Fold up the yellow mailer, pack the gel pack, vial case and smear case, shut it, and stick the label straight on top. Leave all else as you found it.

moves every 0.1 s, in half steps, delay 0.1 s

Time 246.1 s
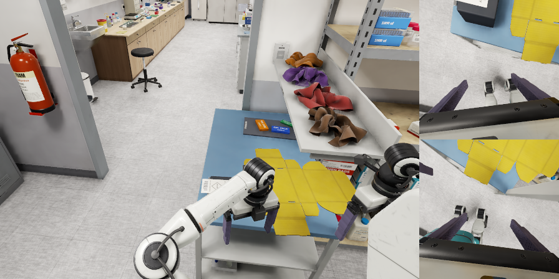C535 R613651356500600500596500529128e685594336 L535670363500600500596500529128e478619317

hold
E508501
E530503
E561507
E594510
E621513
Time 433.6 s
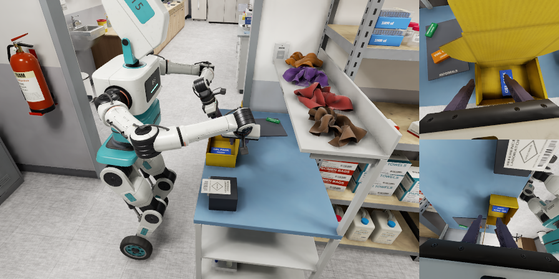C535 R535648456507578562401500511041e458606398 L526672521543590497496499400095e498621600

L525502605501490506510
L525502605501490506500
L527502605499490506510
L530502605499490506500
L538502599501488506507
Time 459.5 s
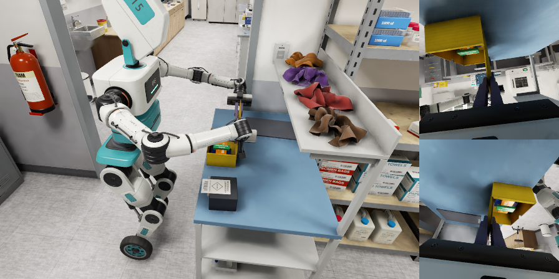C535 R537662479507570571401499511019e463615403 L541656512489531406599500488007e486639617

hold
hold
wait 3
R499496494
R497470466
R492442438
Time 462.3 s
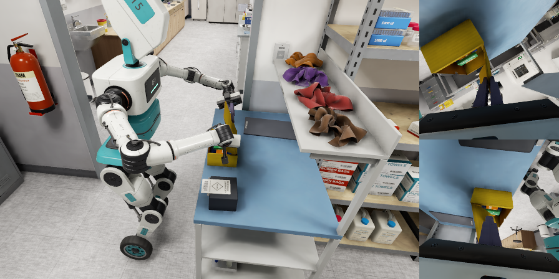C535 R521666474508571570401500511000e449615392 L531659513504528404589455490007e473644629

R484522502 L476516502494502464500
R484516500 L478516501495502466500
R474478486 L478518499495502466500
R465436473 L478520501494500464500
R465414485 L480520501495500466500e469524509
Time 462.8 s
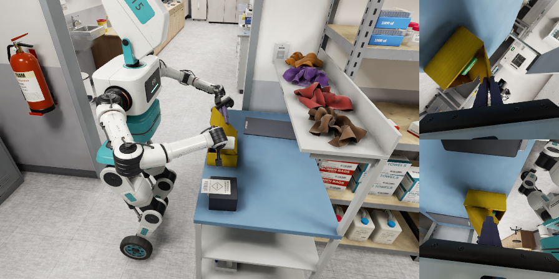C535 R514663472508570570401500512000e443614389 L525663514512522403568427492007e464650633

R471416509 L484520500496502472500
R482430543e509470505 L492514499498502484500
R491448570
R496474590
R499494597
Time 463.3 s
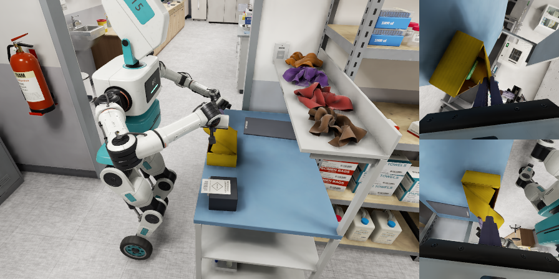C535 R510647482508571570401500511000e444608389 L523666514514519403557418493007e461653633

R502502601
R500502593e552490536
R501502557e532488525
R501500518
hold
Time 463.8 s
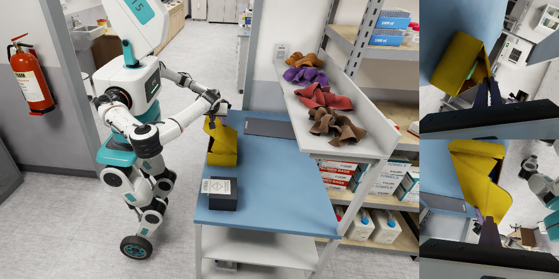C535 R510647504508571570401499511000e457605398 L523666514514519403557418493007e461653633

R500500498
R496504501
R482518501
R466536503
R460546504
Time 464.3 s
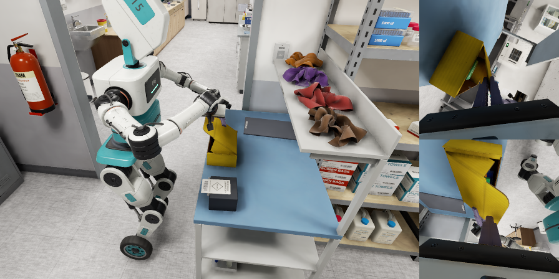C535 R507650504508571570401500511000e456606397 L523666514514519403557418493007e461653633

R462550504
R472558504
R488562502 L505496505
R514558498
R530550497
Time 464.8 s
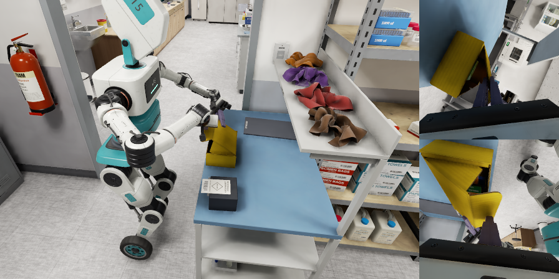C535 R503664504509570571401501512000e454612395 L522667513513519403555417492007e461653633

R534536497
R532526497 L503496506496496503500
R516524498 L499506504496496490500
R498524498 L492514503496498476500
R490522500e495502497 L488520504495502470500
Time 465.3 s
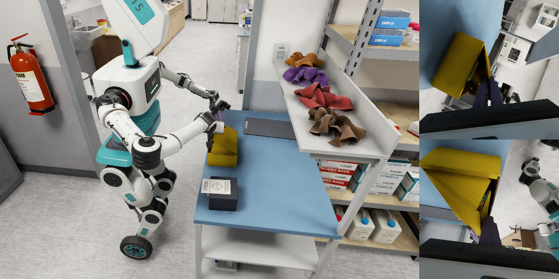C535 R507670504507570571401499511000e457616397 L522667514516517403551414494007e459654633

R492516499e495500497 L488520504496502472500
R498506498e498498498 L490514502497502482500
Re500498500
L496506501
hold
R500494500500498498510
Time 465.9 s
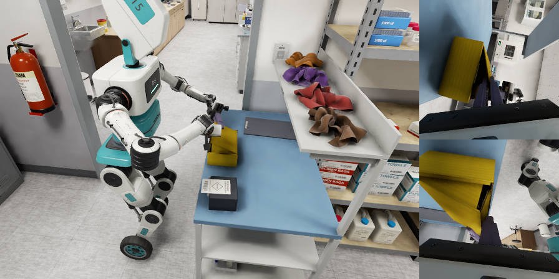C535 R505673504508570571401499511000e456616397 L521670514519511403537407496007e453660631

R489474496494486489508
R478452489490472477516
R483450482485460468500
R494460477482454462521
R508470472482450462500
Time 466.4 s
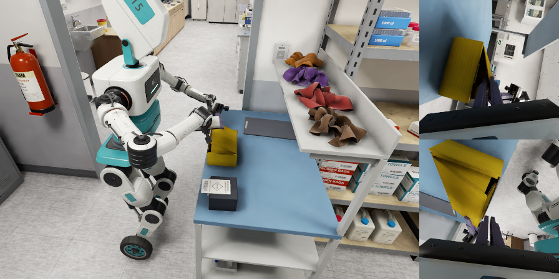C535 R502665502506574567402516492006e454612395 L521670514518511402536407496007e453660631

R515478469484448462524e505484503
R523488464484446464500
R530496459485444466513
R534500458487444466500
R534500458487446466513
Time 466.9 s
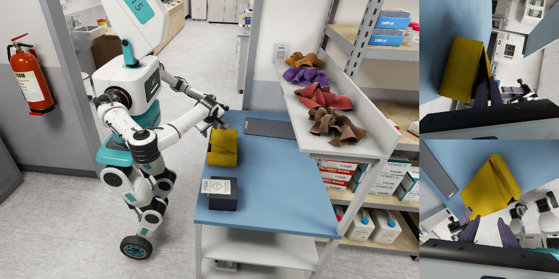C535 R507660492503582557429542443053e456609397 L521670514518511402536407496007e453660631

R534500458485446466500
R536504458484446464509
R534524468487454470500
R524546486490464475500e509506509
R515558504494480485500e511512508
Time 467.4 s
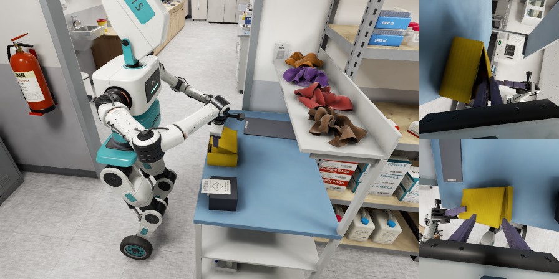C535 R516662481503588548480548414075e459610399 L521671514519512402536407496007e453660631

R506558511497494494500
R501550508
R501536504
R498526502
hold
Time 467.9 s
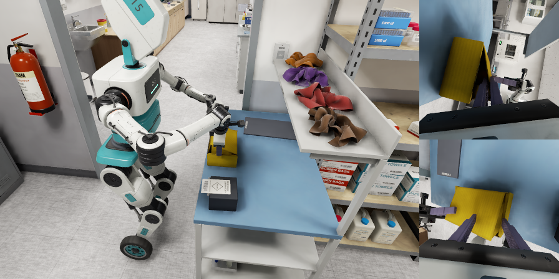C535 R518673482505588547491547412075e460614400 L521671514519513403535407495007e454660631

hold
L500500502496500503509
L500502502496500503510
R498522502498500502500 L500504502496500503505
L502504502496500503511
L504502499
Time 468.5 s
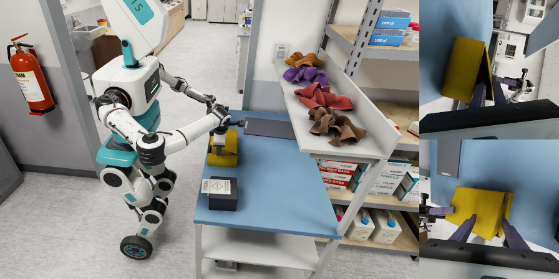C535 R518673482504589546491546412075e460614400 L520672514518512402536407495017e453661631

L506502497498498500500
hold
L504500501
L504500516
L505500532
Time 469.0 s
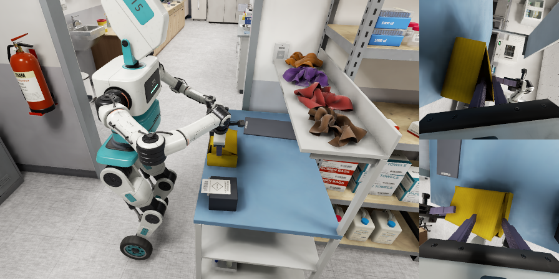C535 R518673482504589546491546412075e460614400 L521672515519511402536407496018e452661631

L506500538
L506500538
L506502540
L506502538
L506502538
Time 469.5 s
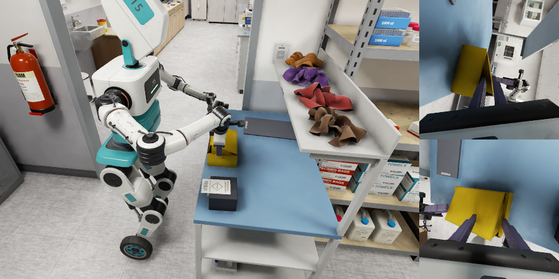C535 R518673482504589546491546412075e460614400 L522672525519511403536407497018e449660634

R499522504496500501500 L508502537
R499526506484500502500 L506502538
R499530508472500504500 L506502536
R499532508466500505500 L505502521
R497532507466500505500 L503502506
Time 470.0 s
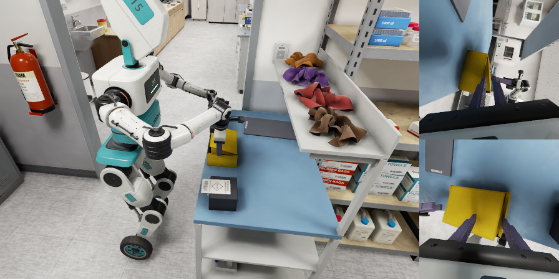C535 R518675483503595533491533406075e465612404 L523672535519511403536407497018e445657638

R497530507468500503500
R497528507468500503500
R497524505468500505500
R497520505470500505500
R499516504482502503500
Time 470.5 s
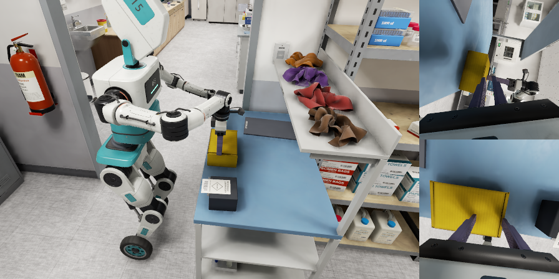C535 R518678484500600500491500400075e476605420 L523672535519511402536407497018e445657638

L500500500
hold
hold
hold
hold
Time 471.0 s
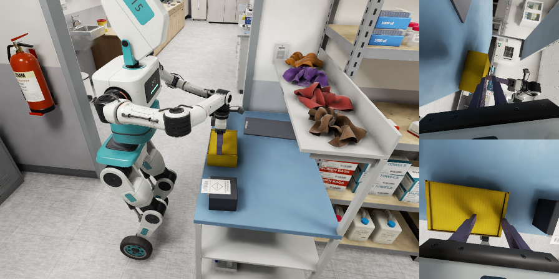C535 R518678484500600496490496401075e478604424 L523672535519511402536407497018e445657638

hold
L502504502
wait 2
L502500500
Le503492504
hold
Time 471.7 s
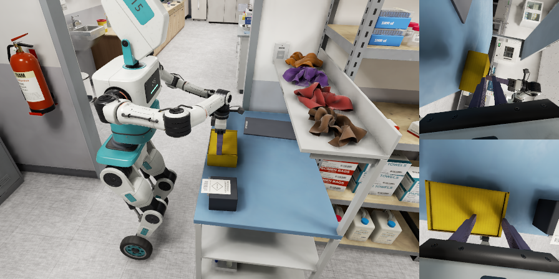C535 R518678484500600496490496401075e478604424 L523672535519511402536407497018e445657638

hold
R491480491504506497497 L504498499506496515500
R482452478511514494492 L507494495513494528503
R474454462519524489500 L505488493513494532500
R466480451524530486486 L505490493513494532500
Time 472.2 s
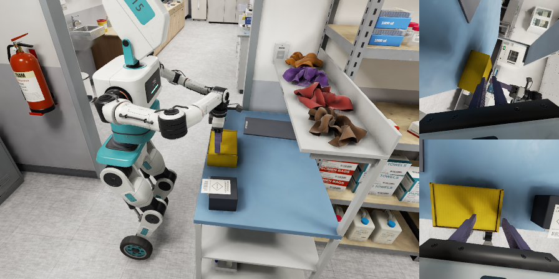C535 R516672481503600502483503402075e475602418 L524671534520519404549413493018e448652641

R463494445526532484500 L507492495513494534500
R463496443528532484495e394514405 L505490495513494534504
R463494445528532485500 L503490495513492532500
R463494445528532485494 L503490493511492533500
R465494443528534485500 L505490495511494535500
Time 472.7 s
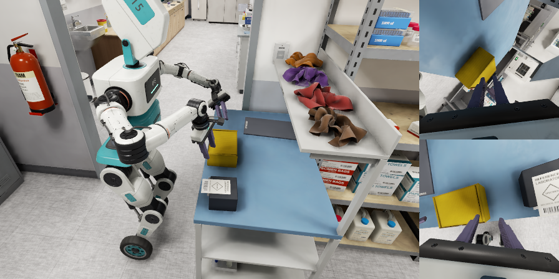C535 R504670464525593525455535418050e441607388 L525668533516538409576436487022e457640643

R465494443528534484495 L505490495513494534503
R465494443526532484500 L504490497515492532500
R464494441526532484495 L503490495513492532500
R470496440528532484500 L503488495511492535500
R474502439528532485496 L503488495513494534500
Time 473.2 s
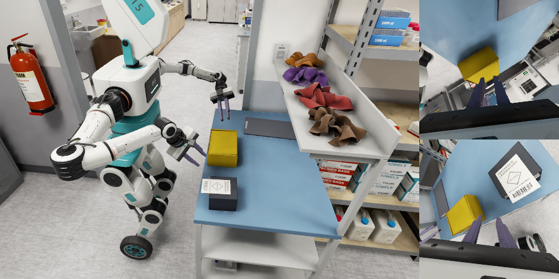C535 R495668448550579537441561448040e399612382 L527665531507553416593466486025e467635639

R481508440528532485500 L501488496513494532500
R489512441528532484497e398502534 L501490496513492532503e519496489
R493516440528534484500e416504533 L501488496513492532500e538480474
R497520440526534484497e434504533 L503488493513496532500
R497524440526532484500 L501492496507498519500
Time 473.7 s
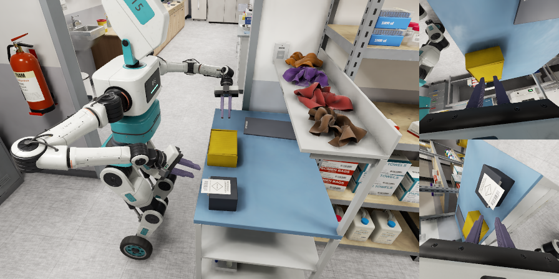C535 R491672432572559536441580486030e372612390 L527661530493564423599498489025e477631632

R497520442524530484500
R496512462515520492500
hold
hold
hold
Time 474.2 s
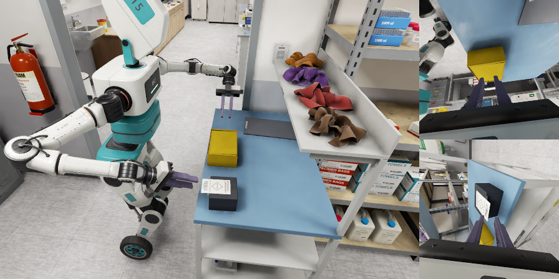C535 R491674424581550531447584504030e366615394 L527661530492564424599500490028e478631632

R500500500500500500500
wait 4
L500500498
hold
hold
hold
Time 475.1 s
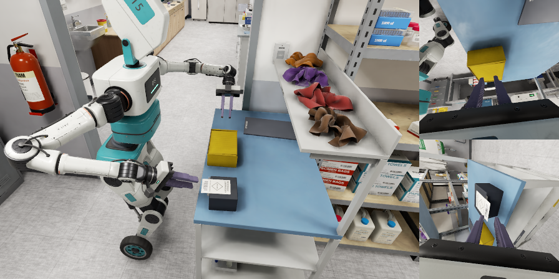C535 R491674424581550531447584504030e366615394 L527661530492564424599500490028e478631631

R512506500
R526510500500500500497
R532512499
R532510497
R532510497
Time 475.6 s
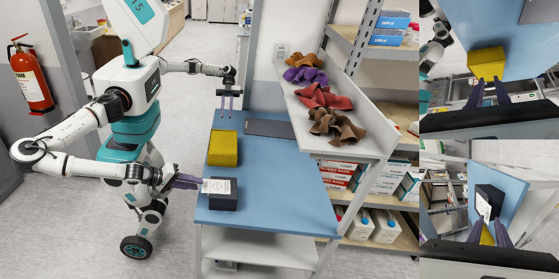C535 R497677424581550531446584504027e375613389 L527661530492564424599500490028e478631631

R530510497
R518506499
hold
hold
R498500498500500500473
